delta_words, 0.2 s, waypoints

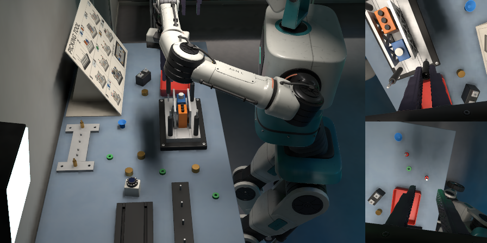R 42 750 1502, 0 100 0, 100 0 6, 42. L -35 841 1202, 0 100 0, -99 0 17, 14. Base. Camera 981, 1 65 76, 100 -2 0

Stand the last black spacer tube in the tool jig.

R right 0 tipaway 0 L left 1 down 31 tipaway 0 close 14 B500500500
